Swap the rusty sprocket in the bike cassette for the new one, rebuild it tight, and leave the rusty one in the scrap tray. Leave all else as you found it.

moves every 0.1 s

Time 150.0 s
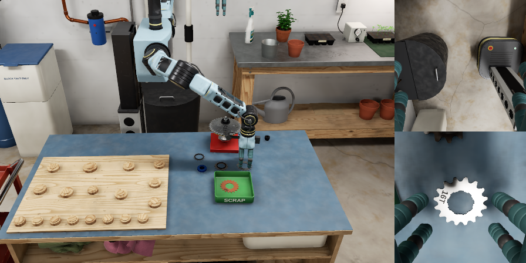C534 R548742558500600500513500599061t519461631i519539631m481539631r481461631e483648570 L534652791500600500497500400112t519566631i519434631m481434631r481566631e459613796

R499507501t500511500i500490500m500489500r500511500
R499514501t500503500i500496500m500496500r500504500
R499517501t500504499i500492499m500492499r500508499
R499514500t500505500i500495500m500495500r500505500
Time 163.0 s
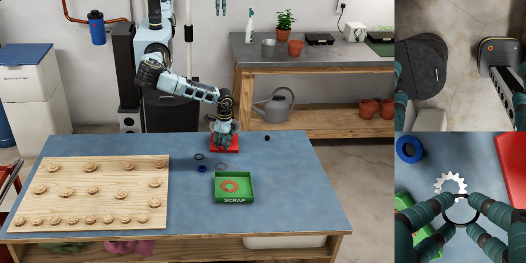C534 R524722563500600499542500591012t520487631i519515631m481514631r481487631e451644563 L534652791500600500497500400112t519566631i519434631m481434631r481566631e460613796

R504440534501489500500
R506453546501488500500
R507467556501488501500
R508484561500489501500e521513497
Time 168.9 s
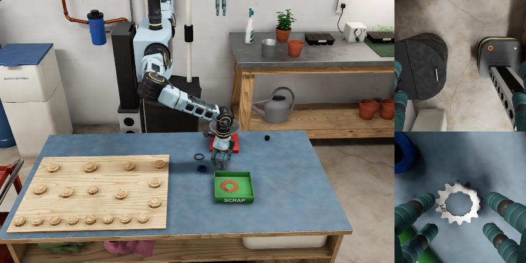C534 R523744558500600500549500587047t519469631i519532631m481532631r481468631e454656561 L534652791500600500497500400112t519566631i519434631m481434631r481566631e460613796

R498514500t500505500i500495500m500495500r500504500
Rt500505500i500495500m500495500r500505500
R499503501t500505500i500495500m500495500r500504500
Rt500504500i500495500m500495500r500504500
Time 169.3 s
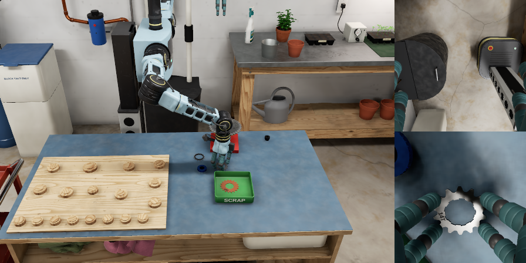C534 R522748558500600500547500588036t519474631i519527631m481527631r481473631e454658561 L534652791500600500497500400112t519566631i519434631m481434631r481566631e460613796

Rt500501500i500499500m500499500r500501500
R499500500t500505499i500494499m500493499r500506499
Rt500505499i500493499r500507499
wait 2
R499499500m500493498
hold
R499497500
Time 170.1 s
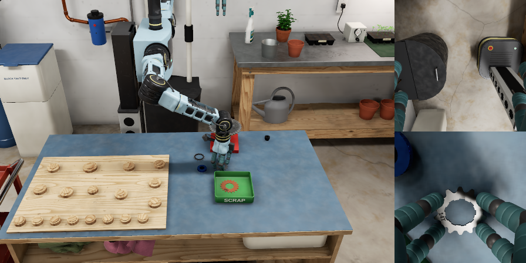C534 R522748558500600500547500588031t519476631i519524631m481525631r481475631e454658561 L534652791500600500497500400112t519566631i519434631m481434631r481566631e460613796

R499495500
R499492500
R499491501
R499489501
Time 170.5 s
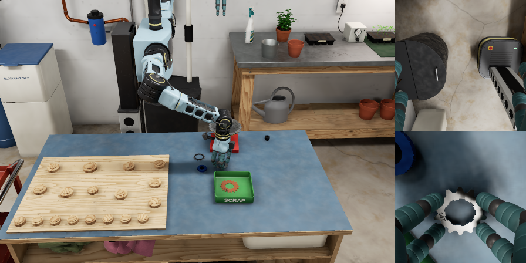C534 R522745558500600500547500588031t519476631i519524631m481524631r481475631e454657561 L534652791500600500497500400112t519566631i519434631m481434631r481566631e460613796

R499488500
R499488500
R499488500
hold
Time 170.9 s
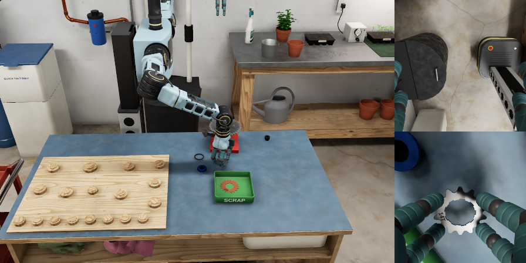C534 R522741558500600500547500588031t519476631i519524631m481524631r481475631e453654561 L534652791500600500497500400112t519566631i519434631m481434631r481566631e460613796

hold
R499498501
hold
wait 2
R499495500
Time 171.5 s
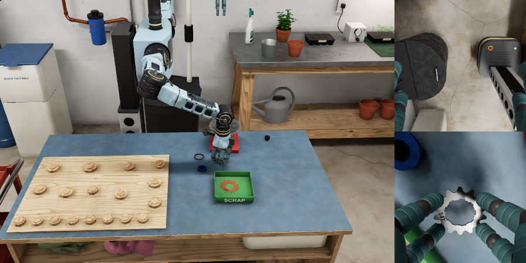C534 R522741558500600500547500588031t519476631i519524631m481524631r481475631e453653561 L534652791500600500497500400112t519566631i519434631m481434631r481566631e460613796

R499489500500499500500
R499479500500498500500
R499469501500497500500
R499460504500496500500
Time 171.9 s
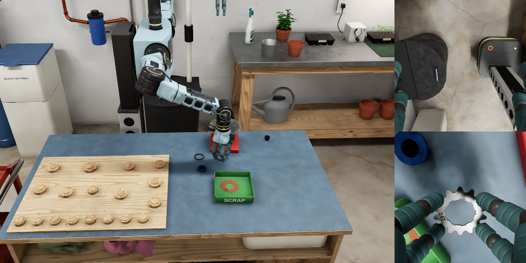C534 R522733558500600500545500590031t519476631i519524631m481524631r481475631e452650562 L534652791500600500497500400112t519566631i519434631m481434631r481566631e460613796

R499455508500496500500
R501454515500496500500
R502456522500496500500
R503462530500496500500e498488503
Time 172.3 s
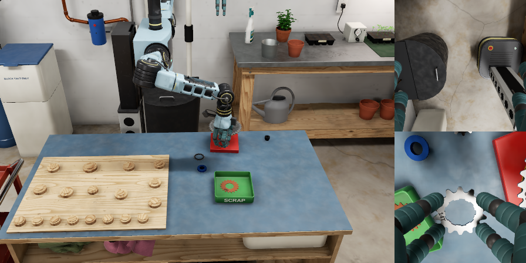C534 R523718563500600499540500592031t519476631i519524631m481524631r481475631e449643563 L534652791500600500497500400112t519566631i519434631m481434631r481566631e460613796

R504467536501496500500
R504473541501496500500
R505478544501495500500
R505483546500495500500
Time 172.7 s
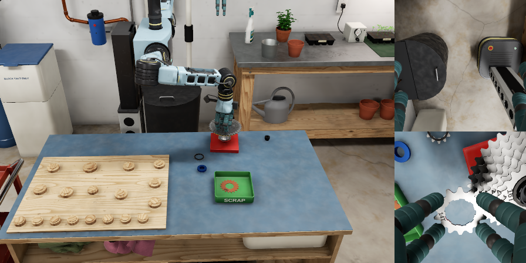C534 R525709577500600500535500594031t519476631i519523631m481524631r481475631e450642563 L534652791500600500497500400112t519566631i519434631m481434631r481566631e460613796

R506488547500495500500e519522496
R505493545e520514498
R505498541501497500500
R503500533
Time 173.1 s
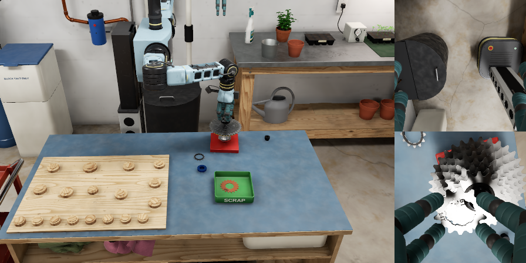C534 R528707592500600499531501595031t519476631i519523631m481524631r481475631e456646563 L534652791500600500497500400112t519566631i519434631m481434631r481566631e460613796

R502502524501498500500
R501501514
hold
R500500502501499499500
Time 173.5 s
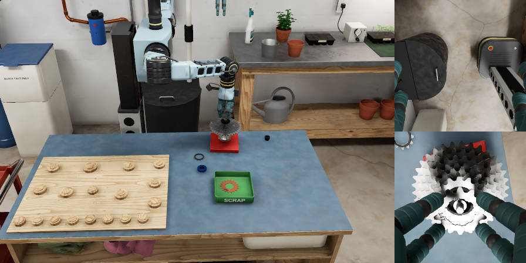C534 R528707597500600499530501595031t519476631i519523631m481524631r481475631e460641564 L534652791500600500497500400112t519566631i519434631m481434631r481566631e459613796

R499500500
hold
hold
R499503500
